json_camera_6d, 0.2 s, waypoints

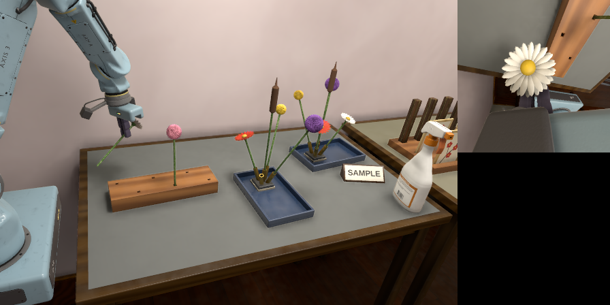R -297 -58 989, 6 88 46, 78 25 -58, 5. Base. Camera 628, 7 -86 -50
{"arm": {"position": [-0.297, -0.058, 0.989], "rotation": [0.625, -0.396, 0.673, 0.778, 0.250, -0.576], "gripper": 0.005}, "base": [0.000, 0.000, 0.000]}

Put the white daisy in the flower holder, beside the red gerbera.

{"arm": {"position": [-0.268, -0.068, 0.950], "rotation": [0.636, -0.506, 0.583, 0.754, 0.248, -0.608], "gripper": 0.006}, "base": [0.000, 0.000, 0.000]}
